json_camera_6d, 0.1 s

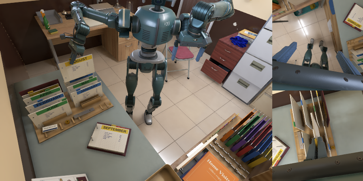R -392 -174 919, -47 79 39, -59 -61 53, 4. L 236 -155 722, -8 68 73, -100 -3 -8, 110. Base. Camera 889, 8 -68 -73
{"right": {"position": [-0.392, -0.174, 0.919], "rotation": [-0.657, -0.014, -0.753, -0.590, -0.613, 0.526], "gripper": 0.004}, "left": {"position": [0.236, -0.155, 0.722], "rotation": [0.037, 0.730, -0.683, -0.996, -0.027, -0.083], "gripper": 0.110}, "base": [0.000, 0.000, 0.000]}

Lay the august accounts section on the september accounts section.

{"right": {"position": [-0.380, -0.174, 0.890], "rotation": [-0.723, -0.123, -0.680, -0.548, -0.498, 0.672], "gripper": 0.000}, "left": {"position": [0.236, -0.155, 0.722], "rotation": [0.037, 0.730, -0.683, -0.996, -0.028, -0.083], "gripper": 0.110}, "base": [0.000, 0.000, 0.000]}
